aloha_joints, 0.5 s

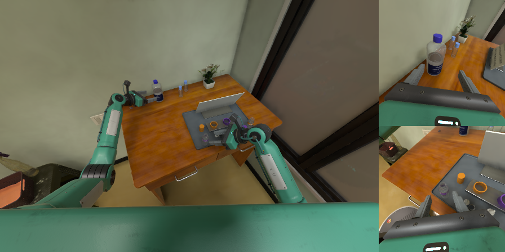R joints 4 23 -12 122 -125 77 -33, 499 -130 97, 35 67 -65, 88 -47 0, 55. L joints 34 13 -3 67 65 -54 123, 819 233 98, 70 -61 -38, -66 -75 -1, 88. Torso joints 614. Base. Head -1 52. Camera 131 -1 665, 62 -1 -79, -2 -100 0
[0.593, 0.230, -0.054, 1.171, 1.134, -0.941, 2.143, 0.80, 0.071, 0.406, -0.215, 2.132, -2.183, 1.341, -0.573, 0.50, 0.614, 0.000, 0.000, 0.000, -0.019, 0.903]

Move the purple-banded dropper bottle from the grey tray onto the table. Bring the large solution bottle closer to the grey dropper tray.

[0.629, 0.209, -0.047, 1.085, 1.126, -0.890, 2.119, 0.80, 0.072, 0.402, -0.219, 2.129, -2.188, 1.341, -0.570, 0.50, 0.614, 0.000, 0.000, 0.000, -0.019, 0.902]
